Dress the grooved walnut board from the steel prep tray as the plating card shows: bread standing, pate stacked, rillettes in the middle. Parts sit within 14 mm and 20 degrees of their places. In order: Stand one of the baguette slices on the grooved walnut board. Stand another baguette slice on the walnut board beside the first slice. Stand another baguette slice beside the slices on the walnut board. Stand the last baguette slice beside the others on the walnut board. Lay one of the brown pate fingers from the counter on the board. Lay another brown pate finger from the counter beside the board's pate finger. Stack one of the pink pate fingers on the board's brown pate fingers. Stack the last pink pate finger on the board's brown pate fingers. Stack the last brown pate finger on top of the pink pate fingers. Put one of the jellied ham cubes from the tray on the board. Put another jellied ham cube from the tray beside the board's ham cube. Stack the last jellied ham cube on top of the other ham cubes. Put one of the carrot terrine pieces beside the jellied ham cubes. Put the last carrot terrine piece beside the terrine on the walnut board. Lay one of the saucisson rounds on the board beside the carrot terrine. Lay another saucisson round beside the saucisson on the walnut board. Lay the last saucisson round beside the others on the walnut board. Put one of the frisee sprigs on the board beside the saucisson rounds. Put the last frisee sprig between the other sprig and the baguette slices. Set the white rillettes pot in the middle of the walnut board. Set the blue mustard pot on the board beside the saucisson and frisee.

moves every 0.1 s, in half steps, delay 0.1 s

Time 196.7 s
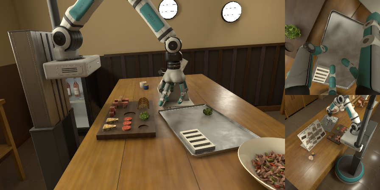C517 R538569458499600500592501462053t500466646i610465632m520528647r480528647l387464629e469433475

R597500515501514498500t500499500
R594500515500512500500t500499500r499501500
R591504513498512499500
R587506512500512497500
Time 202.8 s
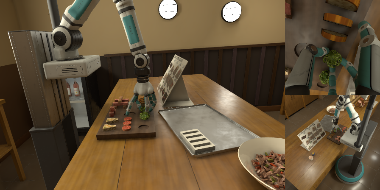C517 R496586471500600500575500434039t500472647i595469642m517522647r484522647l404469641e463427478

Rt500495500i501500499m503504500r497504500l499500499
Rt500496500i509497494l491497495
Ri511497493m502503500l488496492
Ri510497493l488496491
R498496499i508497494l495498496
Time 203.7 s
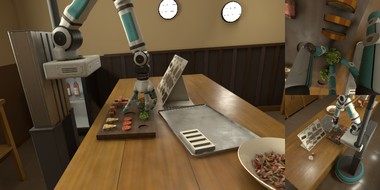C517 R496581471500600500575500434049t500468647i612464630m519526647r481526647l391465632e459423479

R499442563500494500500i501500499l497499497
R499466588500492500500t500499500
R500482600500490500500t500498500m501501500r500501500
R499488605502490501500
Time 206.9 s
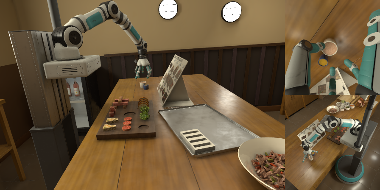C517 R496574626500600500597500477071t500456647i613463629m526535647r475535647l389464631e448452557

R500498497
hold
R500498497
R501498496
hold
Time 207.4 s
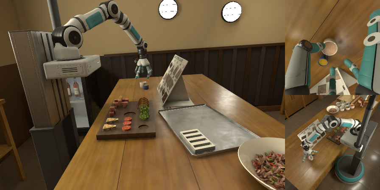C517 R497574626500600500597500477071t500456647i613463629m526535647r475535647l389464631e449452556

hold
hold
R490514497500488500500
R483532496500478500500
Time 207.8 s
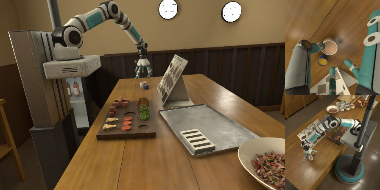C517 R497574625500600500597500478071t500456647i613464629m526535647r475535647l389464631e449452556

R482546494500476500500
R485550494500480500500
R491544496500488500500
R497534498t500502500m498498500r502497500
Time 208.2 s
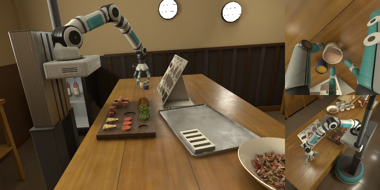C517 R494585625500600500600500494071t500456647i613464629m526535647r475535647l389464631e449456559

R498518499t500506500m496495500r504495500
R497506498t500509500m494492500r506492500
Rm496495500r504495500
Rt500506499m496495499r504495499
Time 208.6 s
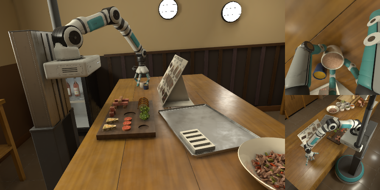C517 R494589625500600500600500495057t500463647i613464629m521530647r479530647l389464631e450460560

Rt500502499m498497499r502497499
Rt500506498i497501502m496494498r504494498l500501500
Rt500510496i494502505m494491496r506492496l503501503
Rt500511496i494502505m493491496r507491496l506502505
Rt500511496i494502505l507502505
Ri494502505l506502505
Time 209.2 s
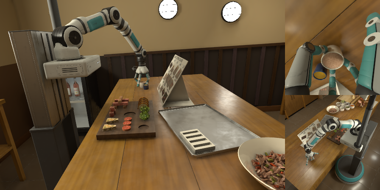C517 R494589625500600500600500495053t500465646i608465633m521528647r480527647l392465634e450460560

Ri494502504l506502504
R497496498i494502504l506502504
Ri494502504
Ri493502504l505502503
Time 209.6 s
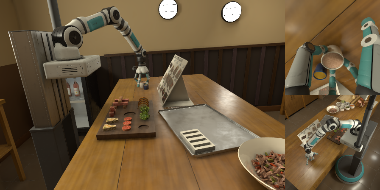C517 R493589625500600500600500495053t500465646i601467638m521528647r480527647l401468640e450460560

Ri493502504l505502503
Ri493502504
R497484498
R498466496i496501502l502501501
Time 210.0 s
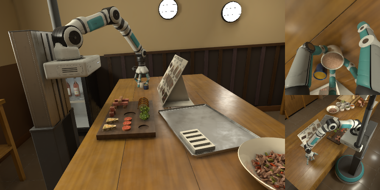C517 R493589625500600500600500495053t500465646i593470643m521528647r480527647l406470643e450460560

R498444489500498500500
R496424475500496500500
R494418454500494500500l502500501
R490428431500492500500
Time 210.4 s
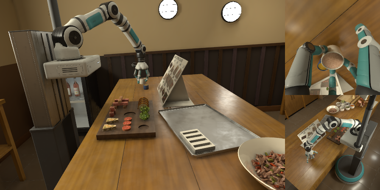C517 R493578623500600500600500496053t500465646i590471645m521528647r480527647l408470644e448451556

R488448413499490502500
R488464403499488502500
R487478398498486499500
R485486396498486499500
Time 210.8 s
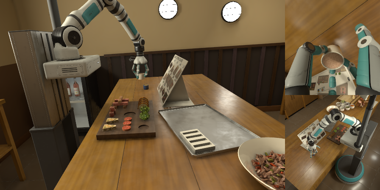C517 R491566605500600500600500504053t500465646i589471645m521528647r480527647l409470645e445434545

R485492394499486502500
R487496393499486502500
R487496393500486500500
R485496394498486499500
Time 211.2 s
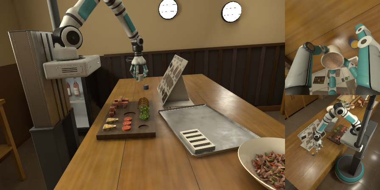C517 R489565582500600500599500515053t500465646i589471645m521528647r480527647l409470645e443424533

R485498394498486499500
R485498394499486502500
R486496392499486502500
R486496392498486499500
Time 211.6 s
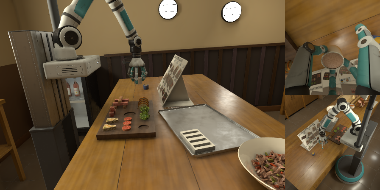C517 R486565559500600501597500525053t500465646i589471645m521528647r480527647l409470645e442417522

R486498395498486499500
R486498395498486499500
R486498392500486500500
R486498392499486502500
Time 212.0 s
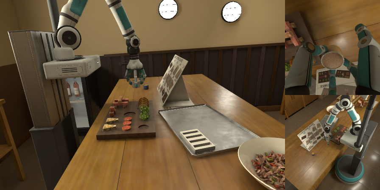C517 R483565535500600500593500536053t500465646i589471645m521528647r480527647l409470645e440413511

R487498393497486500500
R486496395498486499500
R486496395498488499500
R486498395498488499500
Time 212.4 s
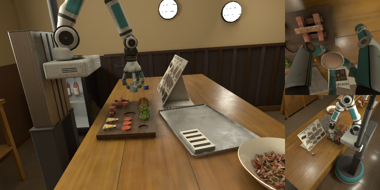C517 R480565512500600501589500546053t500465646i589471645m521528647r480527647l409470645e438410500

R487502398497486500500
R487504400497486500500
R489506404497488500500
R490510410498490499500
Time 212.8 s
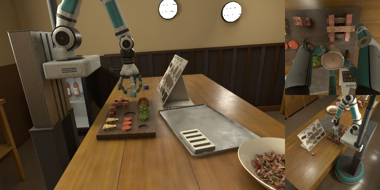C517 R478565490500600501584500555053t500465646i589471645m521528647r480527647l409470645e437409490

R491520420498490499500
R492530428497490500500
R494534447499494502500
R496536470
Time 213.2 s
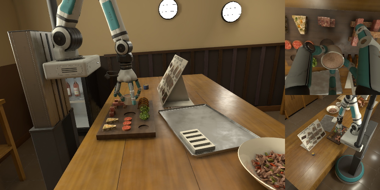C517 R476570472500600500579500562053t500465646i589471645m521528647r480527647l409470645e442412481

R498528489
R500512497498498499500
hold
hold
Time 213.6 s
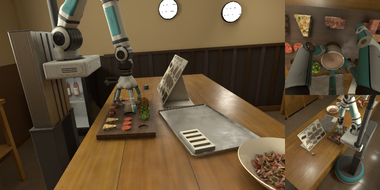C517 R475576468500600500578500563053t500465646i589471645m521528647r480527647l409470645e448416477

R498498499
hold
R498500499
R500500500
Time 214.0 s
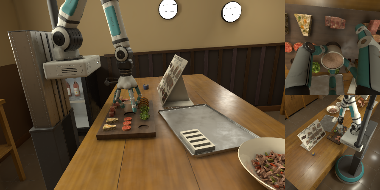C517 R475576468500600500578500563053t500465646i589471645m521528647r480527647l409470645e448416477

hold
hold
hold
R496508499500502500500
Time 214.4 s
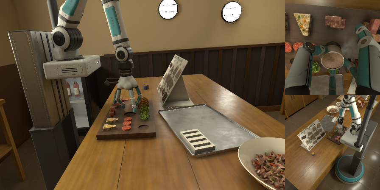C517 R476576469500600500578500563053t500465646i589471645m521528647r480527647l409470645e448416477

R496520499
R497524498
R498522499t500508497m494495498r504494498
R497518500t500503499m498498499r501498499
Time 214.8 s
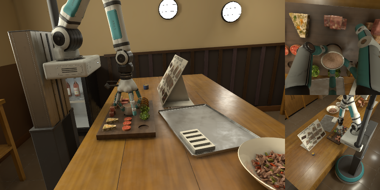C517 R475581468500600500578500562053t500465646i589471645m520528647r480527647l409470645e453419475

R497516500t500499500m501500500r500501500
R497510498m501500500
Rt500499500m501500500r500501500
R498500499t500499500m500501500
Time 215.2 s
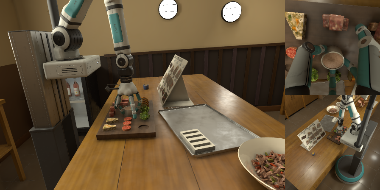C517 R475584468500600500578500562056t500464647i589471645m522529647r479529647l409470645e456421474

Rt500497500m501502500r498502500
Rt500496500i508498496m503505500r497504500l493498496
R498498499i513496492m502503500l487496492
Ri513496492l487496492
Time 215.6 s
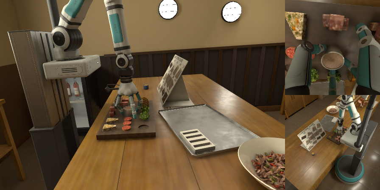C517 R475584468500600500578500562063t500460647i593470643m523532647r477532647l406469643e456422474

Ri513496491l488496491
Ri509497493l490497492
R497498500i508497494l492497493
Ri506498495
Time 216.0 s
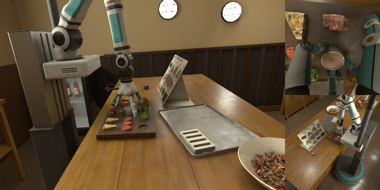C517 R475584468500600500578500562065t500459647i608465633m524533647r476533647l391465633e456422474

hold
hold
R497478498i502499498l499500499
R498458503
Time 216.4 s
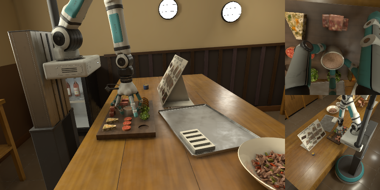C517 R475583469500600500578500562065t500459647i610464631m524533647r476533647l388463630e456421474

R501444523500502500500i503499497
R506440546500504500500i501500499
R512454572500506500500
R515472589500506500500t500501500i501500499r500499500
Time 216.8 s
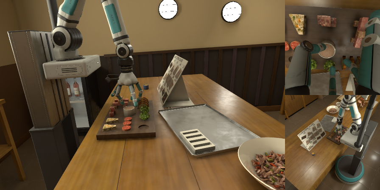C517 R476571476500600500580500560065t500459647i612464630m524533647r476533647l387463629e445413481

R519484597502508501500
R519492602502508501500
R519496602503508500500
R517498600503508500500m499499499
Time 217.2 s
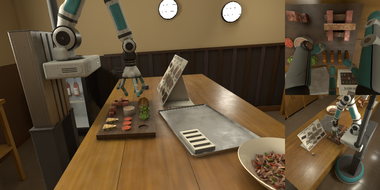C517 R480569498500600499583501556064t500460647i611464631m524533647r476532647l387463629e442411493

R519500602503508500500
R518500603503508500500
R518500603503508500500
R519500602503508500500r501499499
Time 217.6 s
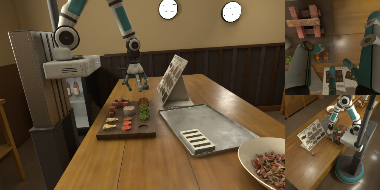C517 R485568520500600499586500550063t500460647i611464631m523532646r476532647l387463629e444413504

R519500602503508500500t500501500
R519500602502508501500
R519498602502508501500
R519498602503508500500m500499500
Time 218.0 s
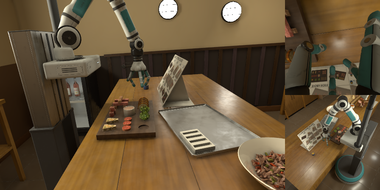C517 R489568543500600499589501545062t500461647i611464631m523532646r477531646l387463629e445417516

R519500602503508500500
R517500600503508500500
R517498600501508498500
R518498599501508498500t500501500m499500500
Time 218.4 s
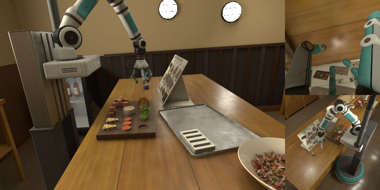C517 R494569569500600499592500538061t500461647i611464631m523531646r477531646l387463629e447424529

R518498596502508501500t500503499i501500499m499499500r501499500l501500501
R517500593502506501500t500501500i502499498m499500500r500500501l500501500
R515502589503506500500l500501500
R513506585501506498500i502499498r500499500l500500499
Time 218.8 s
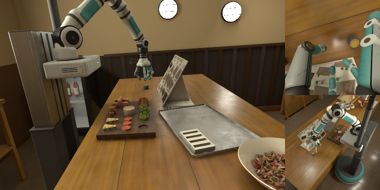C517 R498569590500600499594501533060t500463646i612464630m522531646r477531647l388464630e449433539

R512510580501506498500
R514514571503506500500l499499500
R509520550503504500500l500500501
R504522530l500500501
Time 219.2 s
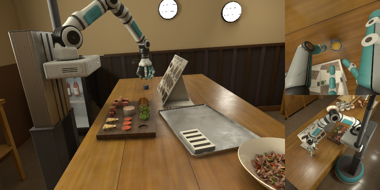C517 R501572605500600500595500530059t500462646i612463630m522531646r477530646l387463628e451440546

R501512513501502498500
R499502502
hold
hold
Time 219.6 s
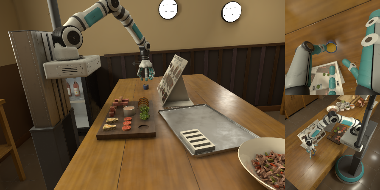C517 R501575608500600500596500529059t500462646i612463630m522531646r477530646l387464629e452445549

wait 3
R500496497
hold
hold
R498498496
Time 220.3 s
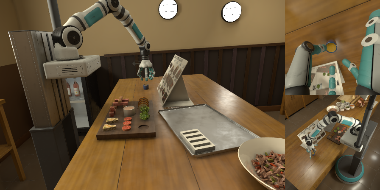C517 R502575608500600500596500529059t500462646i612463630m522531646r477530646l387464630e452444549

hold
R495506497
R490522497
R486540495
R486552495
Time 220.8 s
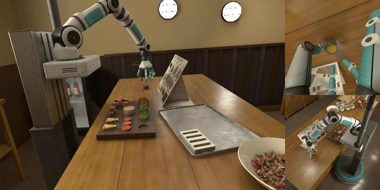C517 R501578607500600500596500529059t500462646i612463630m522531646r477530646l387464630e452447550

R491550496
R495540497
R497526498t500503500m499498500r502498500
R498512499t500507500m497495500r504495500
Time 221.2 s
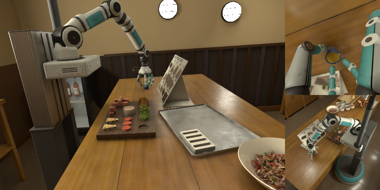C517 R499588607500600500596500529059t500462646i612463630m522531646r477530646l387464630e454451552

Rt500510500m495492500r506493500
R498498496t500510500m494491500r507491500
Rt500505500m496495500r503496500
Rt500499500m500501500
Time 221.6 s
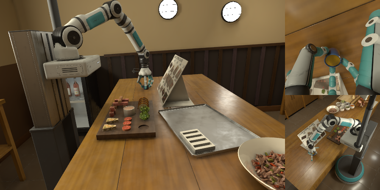C517 R499590607500600500596500529042t500472647i612463630m518524646r483524647l387464630e454453553

R498498499499500502500t500504498m498497498r502497498
Rt500509496i497501503m496494497r504494497l503501503
Rt500513495i494502506m494492496r506492496l507502506
R498488496t500511495i492503507l508502506
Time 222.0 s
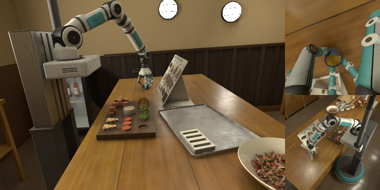C517 R499590607500600499596501529040t500473647i612463630m517524646r483523646l388464630e454453553

R498468496t500511495i493502506m494492496l507502506
R498446489i494502505l506502505
R497424476i495502504l506502504
R495420455l504501503
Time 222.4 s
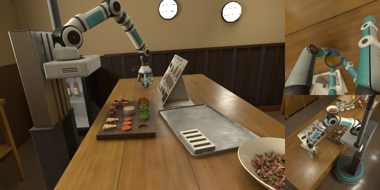C517 R499584606500600500596500529039t500474646i604466637m517524646r484523646l396466637e453448551

R496430433
R496448416500502500500l503501502
R495464406l501501500
R494476401500502500500
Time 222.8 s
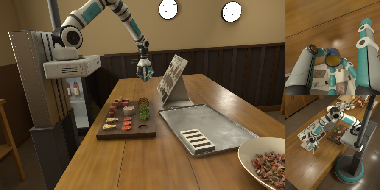C517 R499569593500600500596500528039t500474646i600468640m517524646r484523646l400467640e450434540

R494486398500502500500i499500500m495491496l502501501
R495492396499502502500l505502503
R495496396499502502500
R495498393498504499500i496501502l504501502
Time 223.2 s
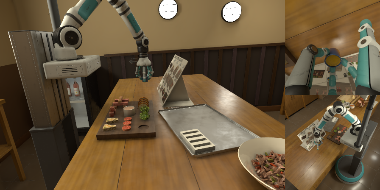C517 R498566571500600501596500527039t500474646i599468641m517523646r484523646l404469642e448425529

R495498393i494502503l503501501
R494498395
R494498395500502500500i495502503l503501501
R495498393i495502502
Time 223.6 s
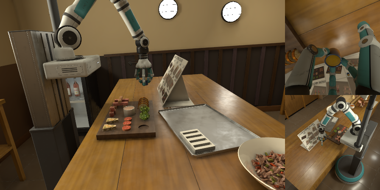C517 R497566548500600501597500525039t500474646i594469643m517523646r484523646l409471644e448419518

R496498394497504500500
R494498395
R494498395498502499500
R495500393500502500500
